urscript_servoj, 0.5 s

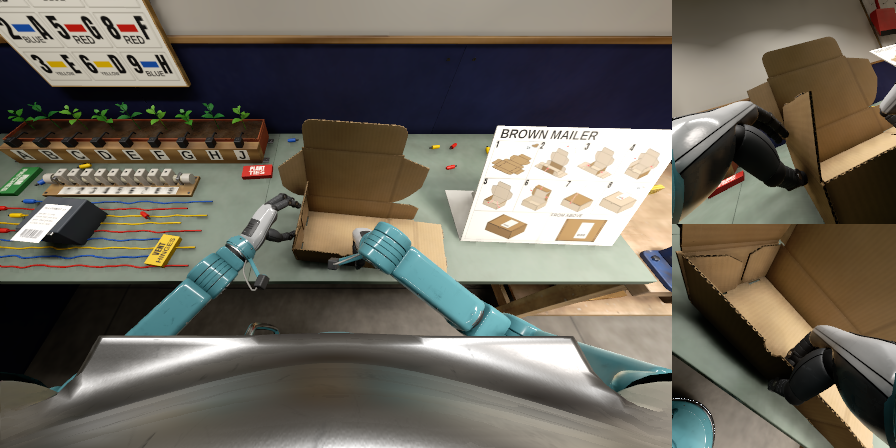R joints 15 16 -51 119 0 -97 53, 335 -56 19, -17 4 -99, 99 1 -17, 0, tips 16 30 123, 20 41 122, 4 41 121. L joints -8 33 -27 116 -5 -8 51, 417 109 90, 51 -57 -64, -73 10 -68, 58, tips 15 -8 125, 20 -80 125, 4 -81 125. Torso joints 473. Base. Head 0 57. Camera 94 2 566, 54 0 -84, 0 -100 0
servoj([0.2685, 0.2796, -0.8840, 2.0798, 0.0065, -1.6852, 0.9335]) # right
rq_move(255) # right
set_thumb([0.016, 0.030, 0.123]) # right
set_index([0.020, 0.041, 0.122]) # right
set_middle([0.004, 0.041, 0.121]) # right
servoj([-0.1348, 0.5727, -0.4656, 2.0232, -0.0933, -0.1365, 0.8854]) # left
rq_move(102) # left
set_thumb([0.015, -0.008, 0.125]) # left
set_index([0.020, -0.080, 0.125]) # left
set_middle([0.004, -0.081, 0.125]) # left
set_torso([0.473])
set_base([0.000, 0.000, 0.0000])
set_head([0.0011, 0.9989])

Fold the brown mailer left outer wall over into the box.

servoj([0.2585, 0.2821, -0.8932, 2.0612, 0.0000, -1.6628, 0.9383]) # right
set_thumb([0.020, 0.065, 0.107]) # right
set_index([0.017, 0.021, 0.109]) # right
set_middle([0.006, 0.035, 0.118]) # right
servoj([0.2383, 0.8509, -0.8514, 1.8995, -0.0136, 0.1021, 0.9496]) # left
rq_move(224) # left
set_thumb([0.017, -0.040, 0.119]) # left
set_index([0.020, -0.063, 0.123]) # left
set_middle([0.004, -0.071, 0.123]) # left
